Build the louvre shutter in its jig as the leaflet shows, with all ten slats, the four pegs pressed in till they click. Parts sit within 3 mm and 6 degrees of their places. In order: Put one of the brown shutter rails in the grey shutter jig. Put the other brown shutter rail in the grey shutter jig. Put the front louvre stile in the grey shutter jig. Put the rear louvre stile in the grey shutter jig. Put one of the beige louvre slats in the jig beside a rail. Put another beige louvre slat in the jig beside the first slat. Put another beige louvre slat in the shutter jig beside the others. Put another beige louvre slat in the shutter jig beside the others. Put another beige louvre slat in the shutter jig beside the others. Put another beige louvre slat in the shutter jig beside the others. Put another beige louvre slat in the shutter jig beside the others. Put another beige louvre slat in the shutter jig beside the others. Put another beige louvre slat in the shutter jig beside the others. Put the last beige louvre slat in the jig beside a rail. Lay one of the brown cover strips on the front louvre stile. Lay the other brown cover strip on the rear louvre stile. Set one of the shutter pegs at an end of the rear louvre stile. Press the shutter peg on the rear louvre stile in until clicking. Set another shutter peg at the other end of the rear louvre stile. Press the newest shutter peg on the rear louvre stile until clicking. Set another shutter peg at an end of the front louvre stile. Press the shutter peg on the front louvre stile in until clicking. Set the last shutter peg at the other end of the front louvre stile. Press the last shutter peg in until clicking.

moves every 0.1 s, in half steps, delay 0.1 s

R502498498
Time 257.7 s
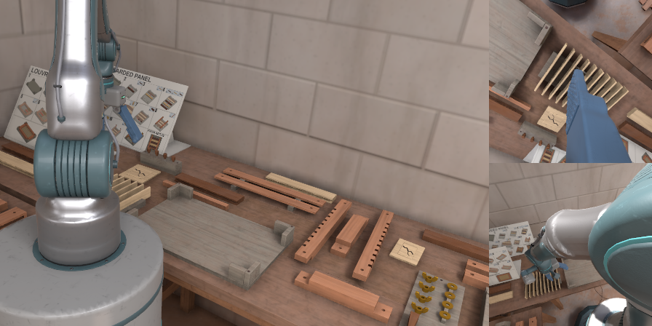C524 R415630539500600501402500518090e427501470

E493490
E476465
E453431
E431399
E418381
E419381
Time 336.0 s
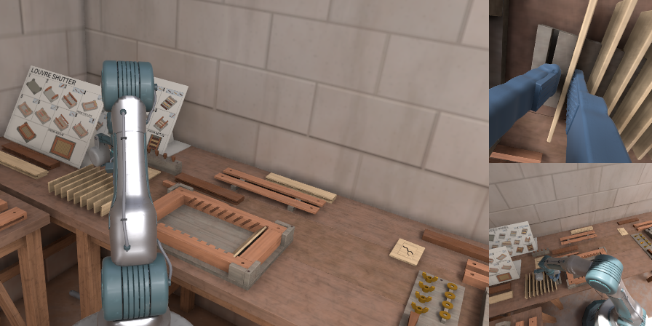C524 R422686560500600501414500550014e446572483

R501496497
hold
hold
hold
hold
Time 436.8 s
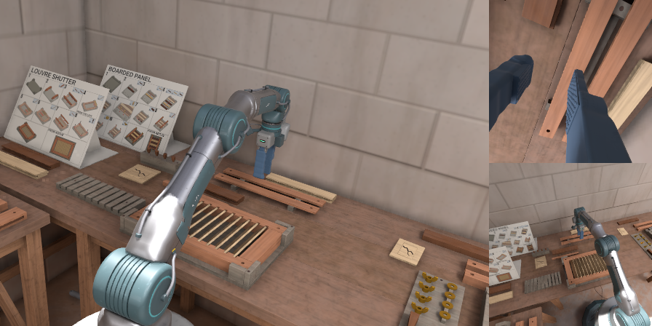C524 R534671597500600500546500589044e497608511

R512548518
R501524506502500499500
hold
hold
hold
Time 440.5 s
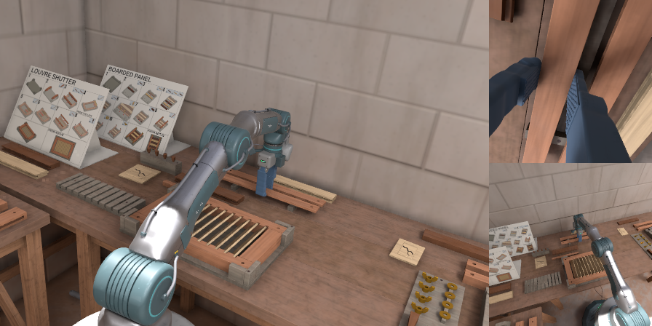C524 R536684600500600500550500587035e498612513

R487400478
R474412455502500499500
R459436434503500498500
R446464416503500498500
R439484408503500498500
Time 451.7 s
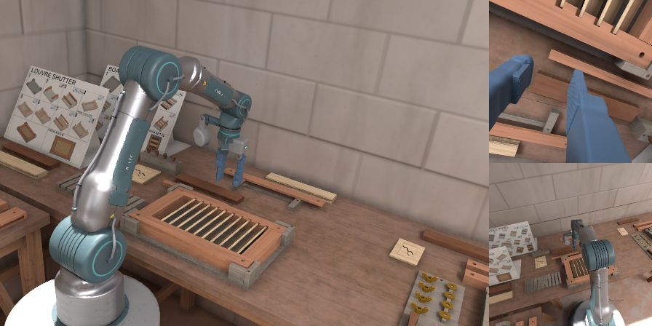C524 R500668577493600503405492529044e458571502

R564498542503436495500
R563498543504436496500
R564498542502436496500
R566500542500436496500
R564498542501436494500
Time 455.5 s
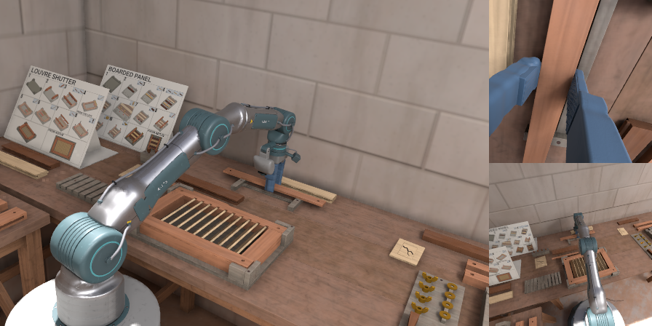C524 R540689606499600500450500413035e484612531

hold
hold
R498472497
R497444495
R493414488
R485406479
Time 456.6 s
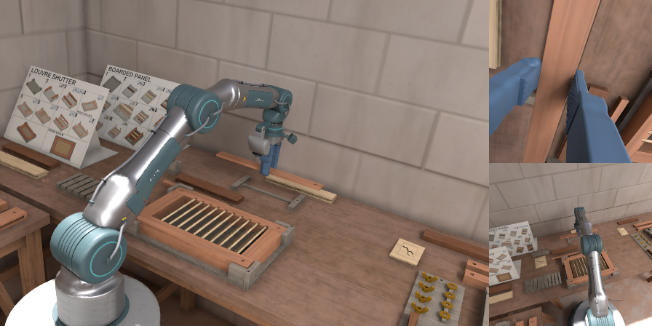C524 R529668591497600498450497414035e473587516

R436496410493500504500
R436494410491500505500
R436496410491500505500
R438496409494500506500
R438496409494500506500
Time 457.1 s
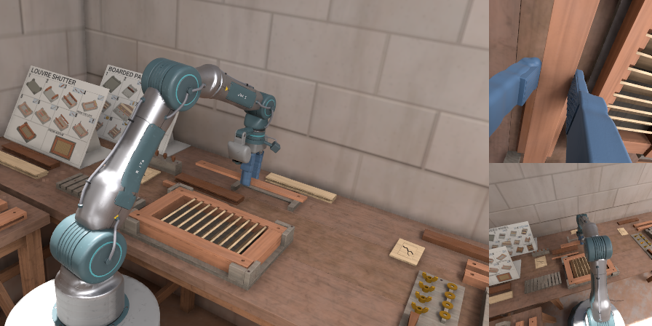C524 R513669567494600492450490414035e461571500

R440498412493500504500
R444504424493500504500
R461516449495500503500
R479526473
R492522491
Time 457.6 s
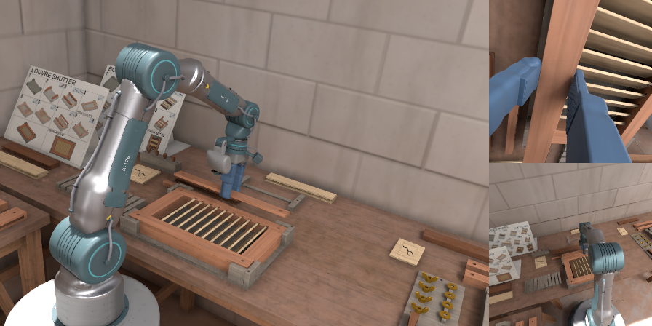C524 R500671549491599488450485414035e454565491

hold
R499496498
hold
hold
hold
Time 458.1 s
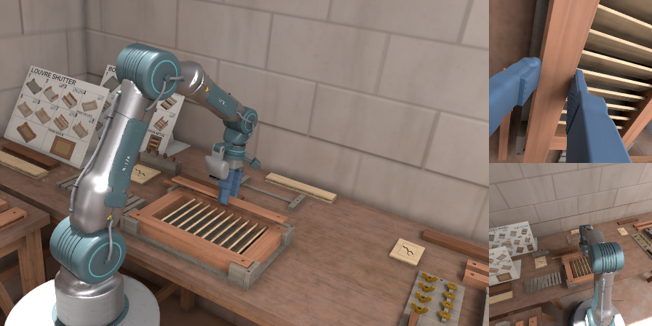C524 R500673548491599488450485415035e454565491

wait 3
R498512501499498503500
R499526503500498504500
R501528502500500504500
R500518500
R499508498
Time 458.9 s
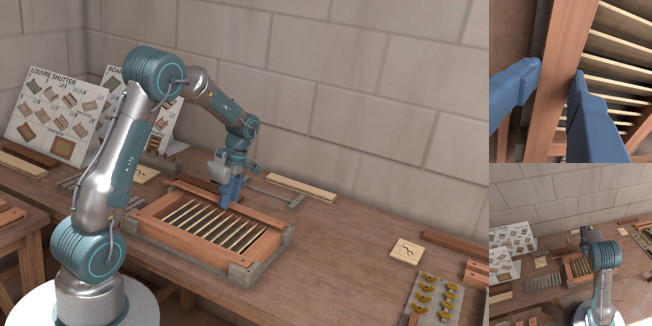C524 R501679549488598488451483414035e457567494

R500502496
R503500494
R506500494
R504502495499500498500
R502502496498500497500
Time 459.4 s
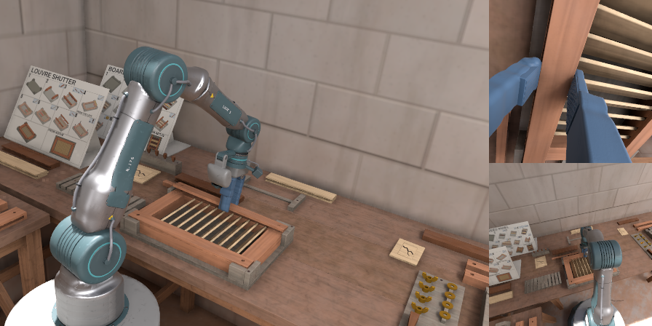C524 R501680548488599487451483414035e458568494

R502504499498500497500
R502504499498500497500
R501502502
R498500501
hold
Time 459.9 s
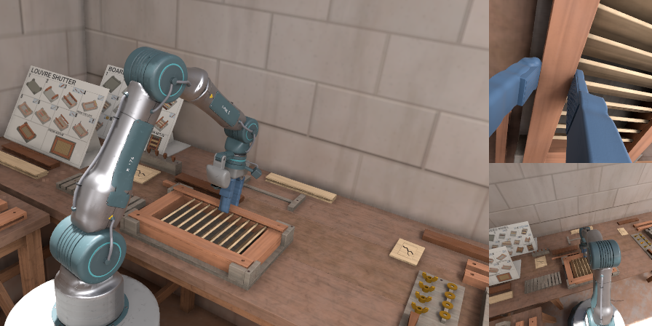C524 R502681549490599486451483415035e458568495

hold
R499498498
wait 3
R499498498500500500510
R497498499500500500509
hold
hold
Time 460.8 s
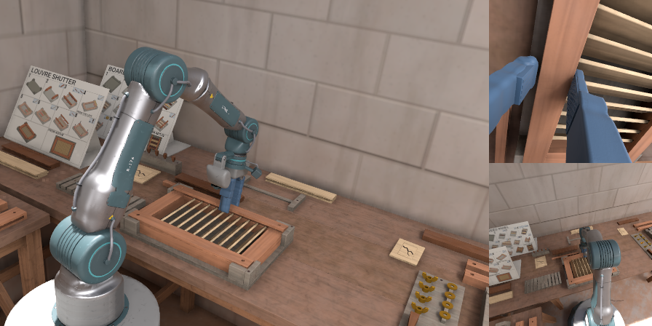C524 R502681549490599486451483415045e458568495

R497496499
R496496498
R494494497
hold
hold
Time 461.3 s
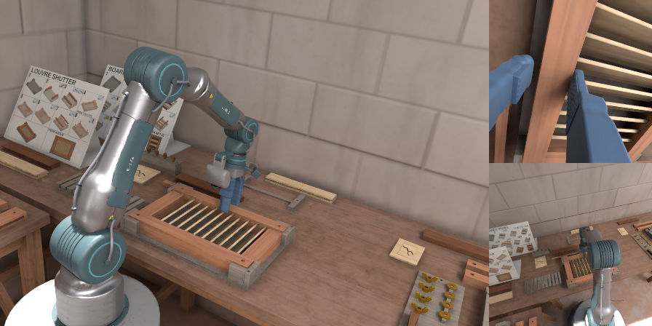C524 R501680549490599486451483415044e457568494

R499498498
hold
hold
R497470499
R492442507502500499480
R477430532
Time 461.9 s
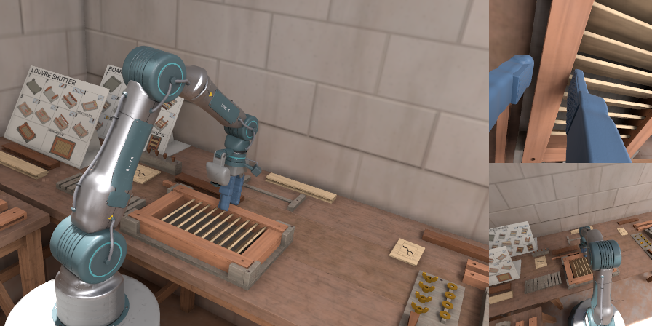C524 R501675549490599486451483414044e455566493

R460442558502500496500
R448466581502500496500
R439486591505500497500
R437498594505500497500
R437498594505500497500
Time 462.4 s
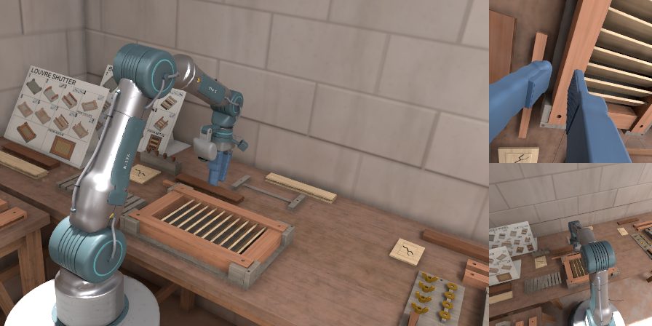C524 R488667569494599489451487414024e450568499

R438498596506500499500
R437498596508500498500
R437500596508500498500
R436498597507500496500
R437498596507500496500
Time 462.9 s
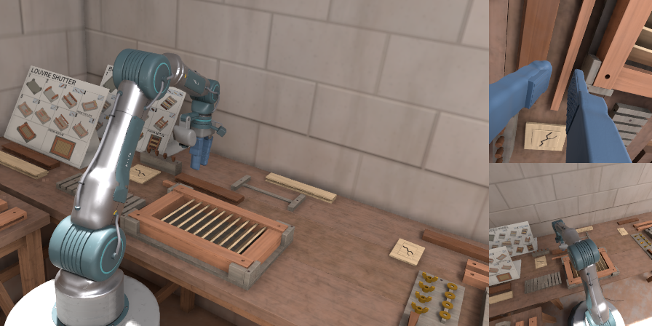C524 R472667594497600493450492414024e446574513

R437498596508500498500
R438500593506500499500
R439500595506500499500
R440500592507500496500
R445504585
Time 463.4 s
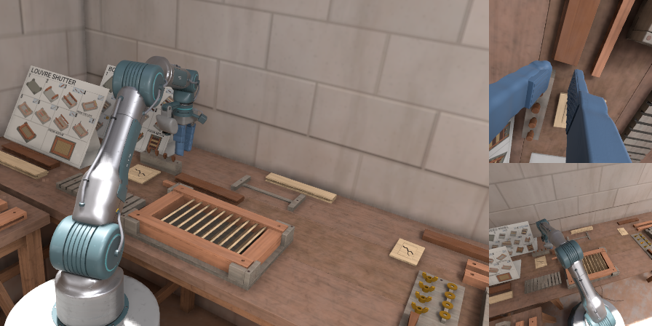C524 R456667619500600498450498413024e441585529

R461518557506500499500
R480532530
R495522507
hold
hold
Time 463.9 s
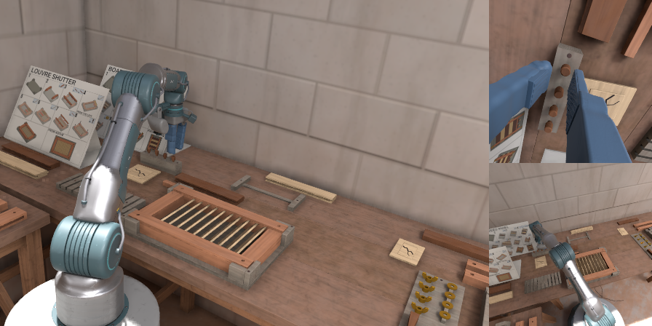C524 R450672628500600500450500413024e439591535

hold
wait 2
R501498497
R503498498
hold
hold
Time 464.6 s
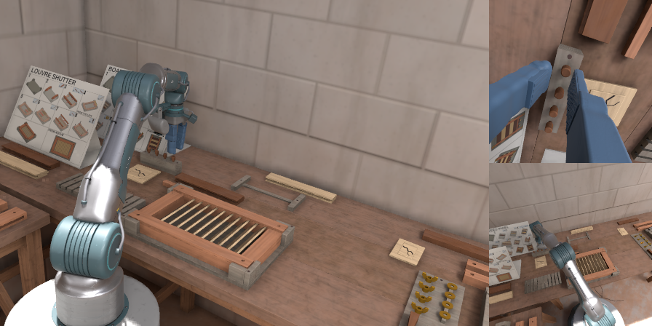C524 R451672628500600500450500413024e439591535

hold
R499510494
R498522492
R499530494
R498530497
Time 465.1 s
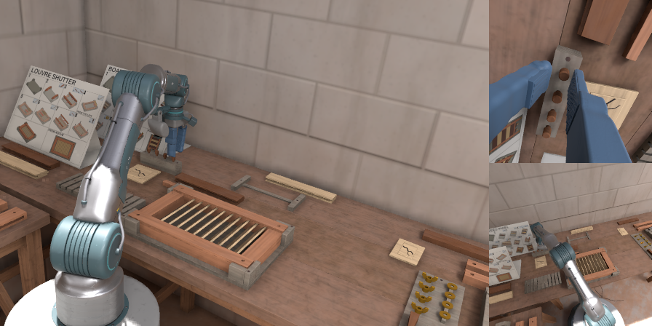C524 R450676627500600500450500413024e439591535

R500526500
R501518502
R503508501
hold
hold
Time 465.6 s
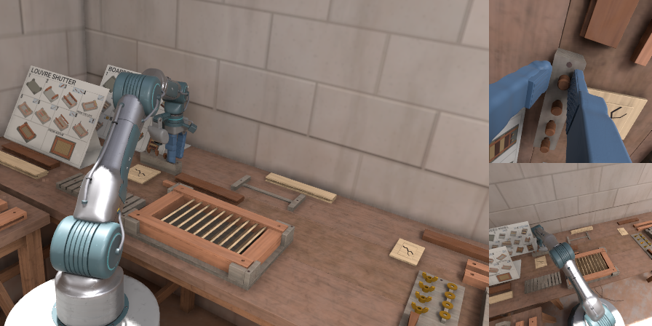C524 R451681628500600500450500413024e439593536

R499496498501500502483
R499498498
hold
hold
hold
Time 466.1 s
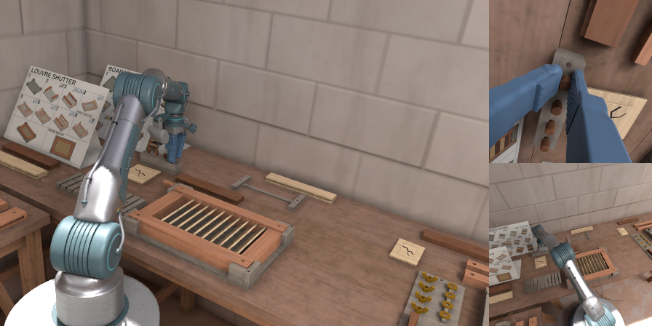C524 R451681628499600500450500413012e439593536

hold
R501470497
R501440497
R505408493
R513404483
R537428456
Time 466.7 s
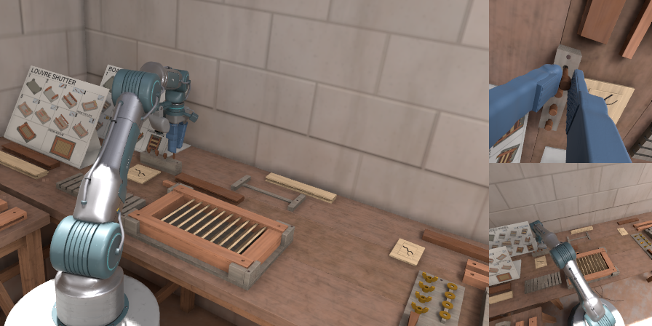C524 R452665626499600501450500413012e440589532

R561464430
R576488415
R577494414
R575498413
R575498413
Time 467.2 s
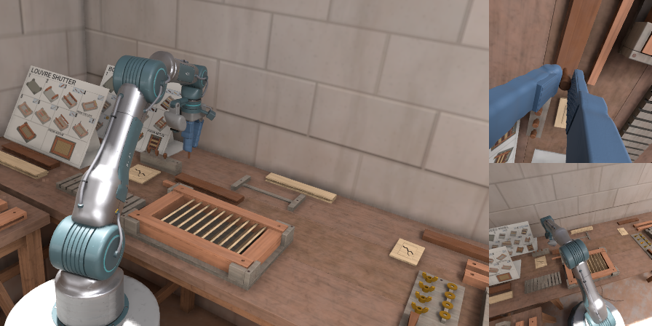C524 R470661606499600501450501413012e445576517

R576496412
R576496412
R575498413
R575498413
R575498413496500498500
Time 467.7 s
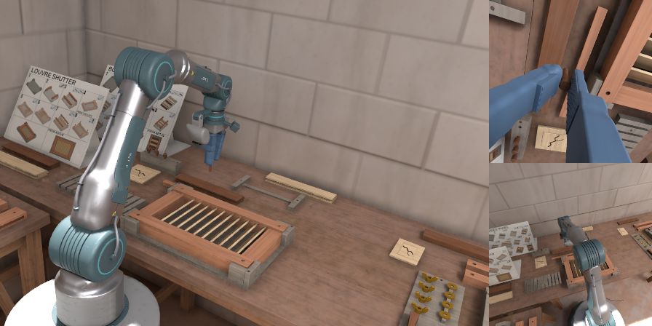C524 R490661584499600501450500413012e451569502

R575496413
R576496415
R575496413
R575498413
R573498414
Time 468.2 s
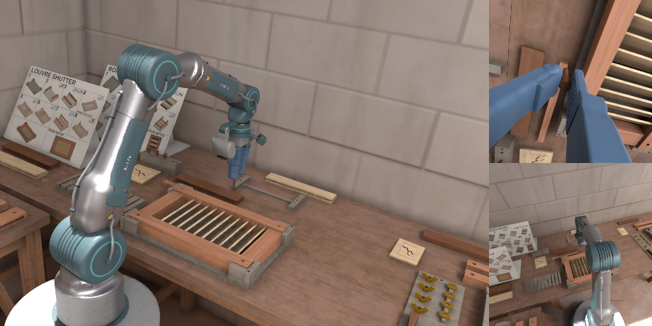C524 R508661564500600500450500413012e454566494

R573498414
R575496413
R575496413
R573500414
R571504418
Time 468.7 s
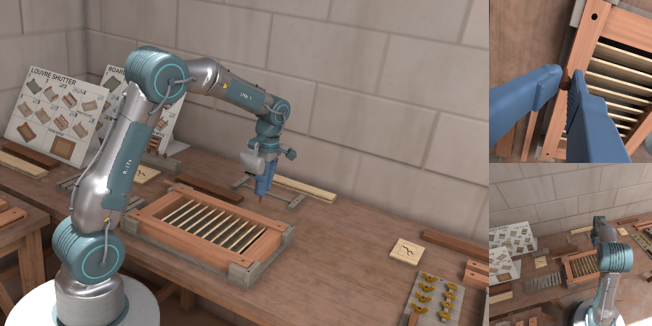C524 R530661540500600500450500413012e461565484

R566510425
R543524450
R520534475
R503526494
hold
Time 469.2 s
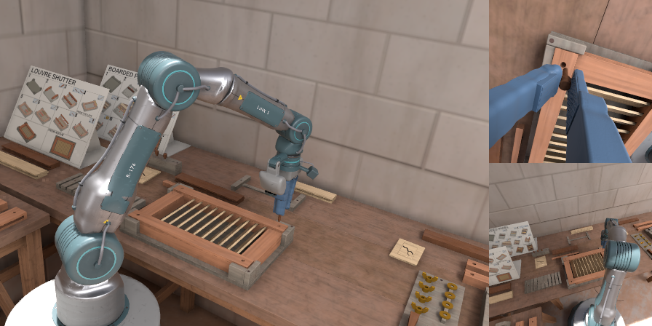C524 R540668529500600500450500413012e466567483

hold
hold
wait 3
R495498499
hold
R497496499
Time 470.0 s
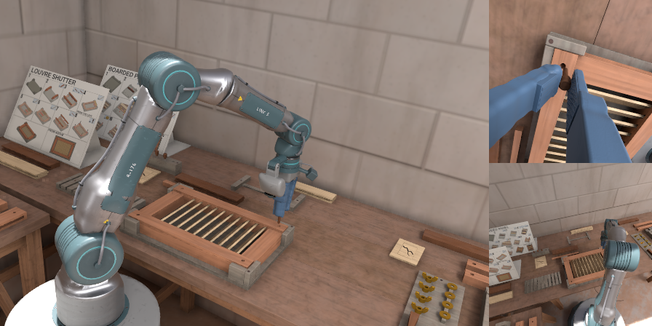C524 R540668529500600500450500413012e466567483

hold
hold
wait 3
R501508502498500501500
R503518505498500504500
R503522505
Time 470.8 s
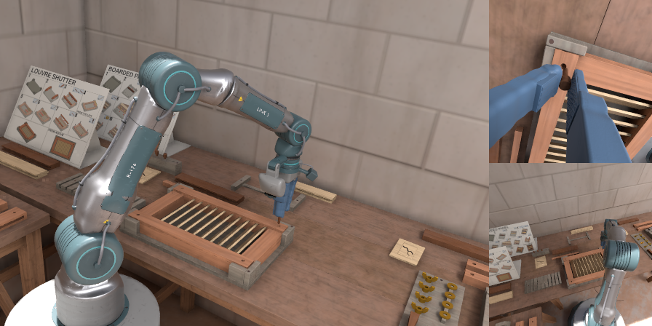C524 R540669530500600499450499413012e467567483

R498516501
R496512498
R497512499
hold
R497502499
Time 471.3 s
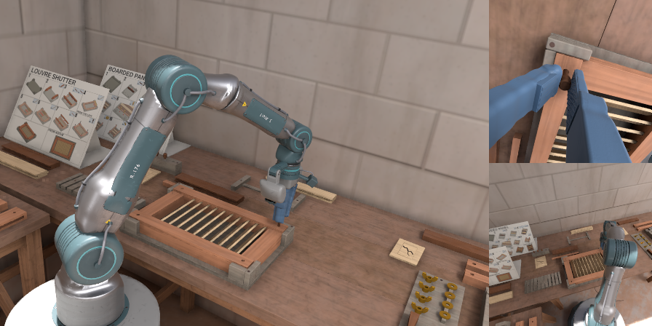C524 R541674530499600498450498413012e470569485

hold
hold
R497506499
R497516499
R497522499
R497522499500500500510
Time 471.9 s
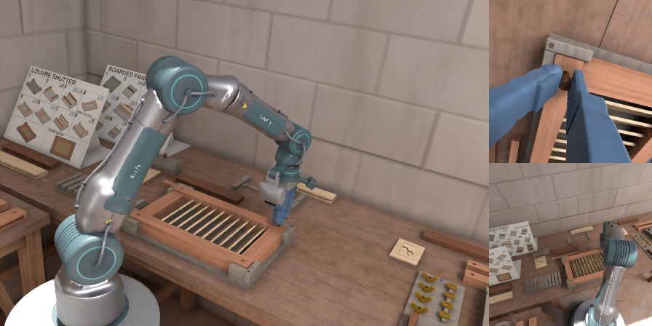C524 R541676530499600498450498413012e470570486

R497516499500500500509
hold
R499498498
hold
hold
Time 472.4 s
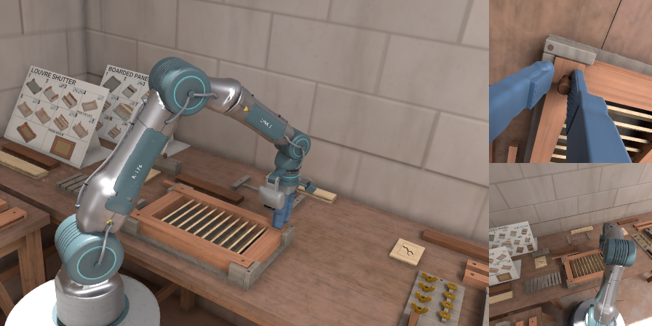C524 R541679530499600498450498413021e471570486

R496480498
R494462494
R495450496503500498500
R499452498505500497500
R503470505
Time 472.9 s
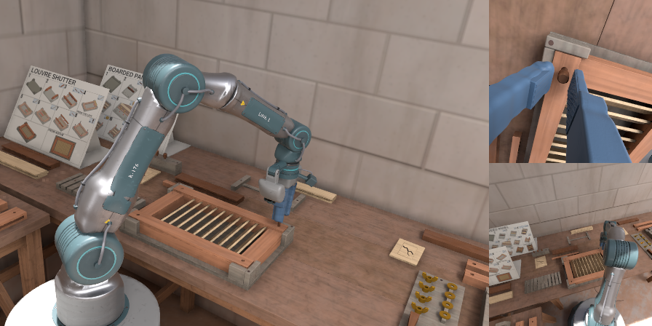C524 R540670530500600500450500413021e467568483

R506488510
R508500514
R507502512
R503504505
R498508501
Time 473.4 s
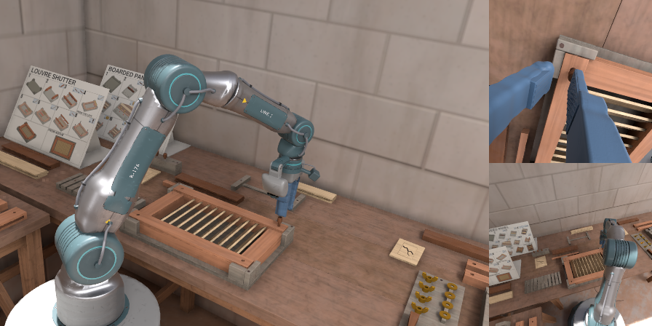C524 R542670533500600500450500413021e469569485

R497512499
R497514499
R497514499
R497518499
R497522499
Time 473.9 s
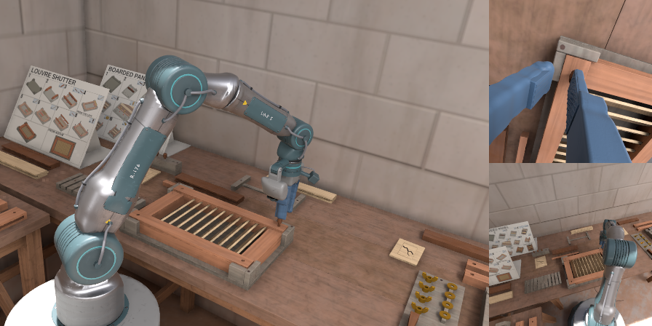C524 R542673533500600501450501413021e470570486

R499522498
R499520498
R498518501
R498516501
hold
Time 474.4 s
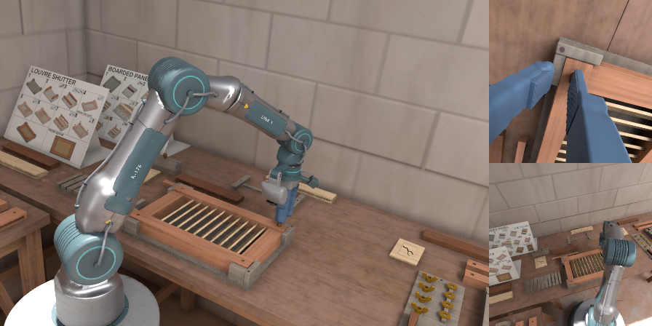C524 R543675533500600500450500413021e471570486

hold
R497488499
R495464503503500501503
R473452525502500499500
R443458549
R424478569
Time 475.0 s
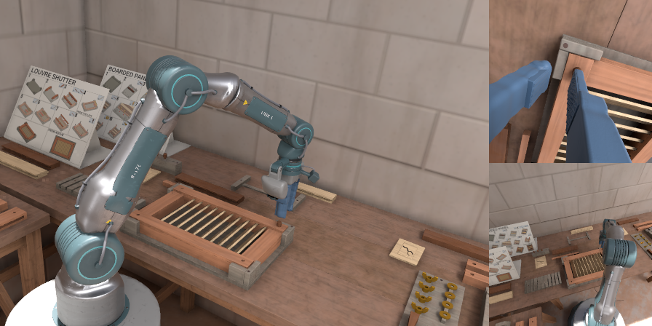C524 R539669537500600501450501413024e466568486

R419490576
R418496577
R418496577
R418498577
R419498579
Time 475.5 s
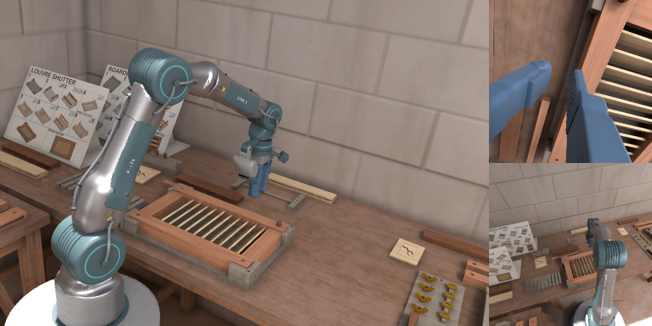C524 R519667556500600500450501413024e458567493

R417498580
R416496578
R416496578
R418496577
R419498579
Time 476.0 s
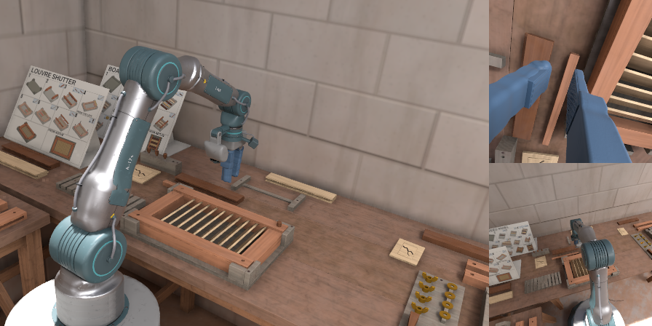C524 R499667575500600500450500413024e454569500

R418498577
R418498577
R418498577
R417498580
R416498578
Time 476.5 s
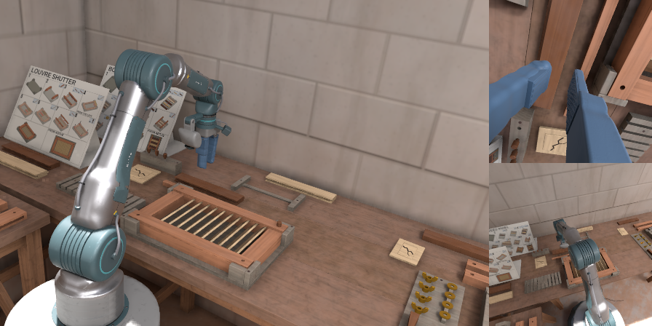C524 R476667598500600500450500413024e447575514

R418498577
R419498576
R419498579
R419498579
R421500575
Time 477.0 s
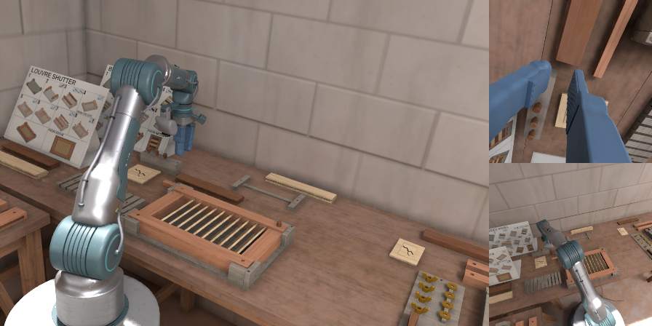C524 R455667619500600500450500413024e439585529

R428504567
R450518545
R475530524
R492522507
hold
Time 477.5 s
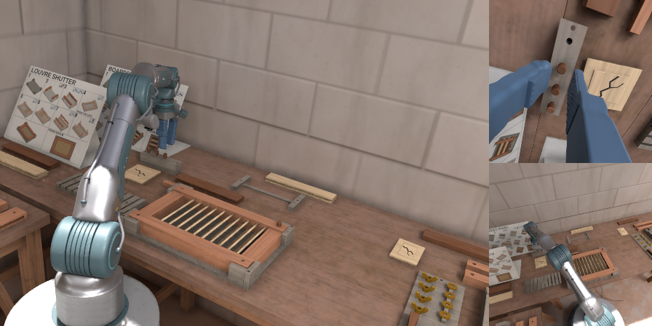C524 R441672632500600500450500413024e435594538

hold
hold
hold
hold
R502498496
R503498498
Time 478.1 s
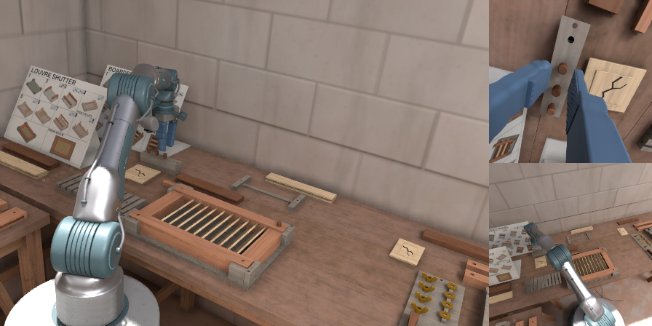C524 R441672632499600501450500413024e435594537

hold
R501498497
hold
hold
R502510499500502500500
R503522498
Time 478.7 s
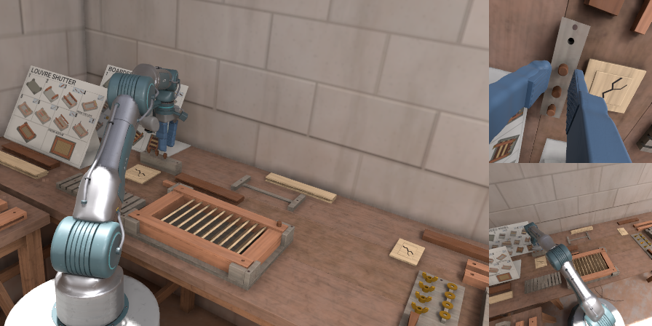C524 R442672632499600501450500413024e435594538

R503532498
R501530497
R502526499
R503518501
R503510501
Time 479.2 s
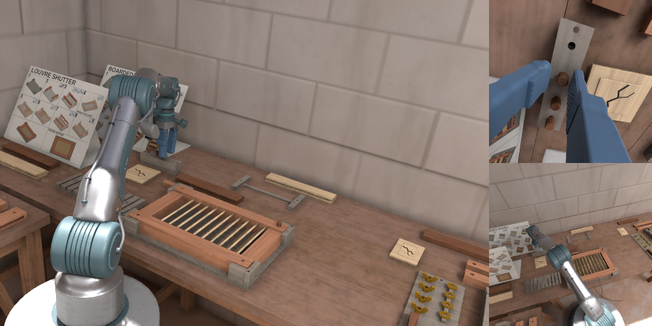C524 R442680632499600501449500414024e436596539

hold
hold
R499496498500500500483
hold
hold
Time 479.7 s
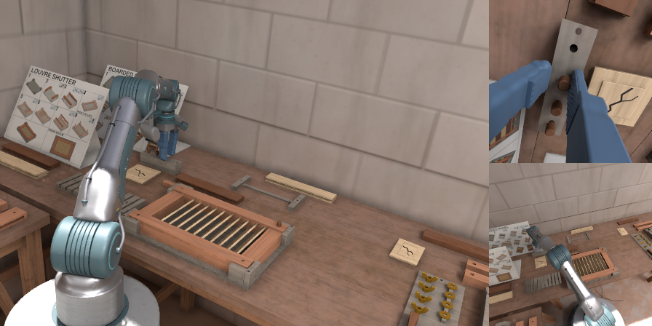C524 R442681632499600500449500414018e436596539

hold
hold
hold
R501468497
R501436495
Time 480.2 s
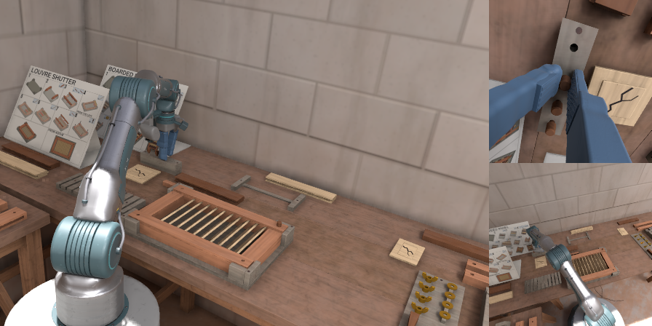C524 R442679632499600500449500414012e436596539

R505406488
R510404473
R521430441
R534468408
R542490390
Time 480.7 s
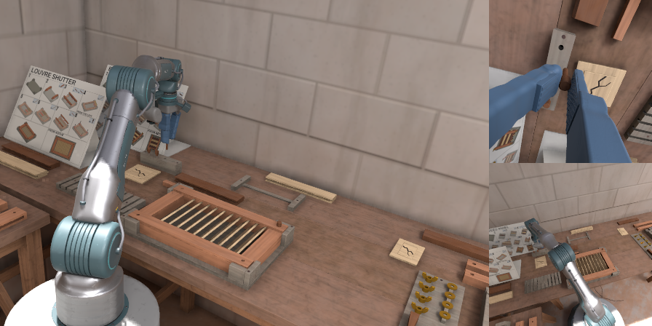C524 R446662621499600501450501414012e437583527

R544494389
R542496390497500499500
R542498390
R541498388
R541498388
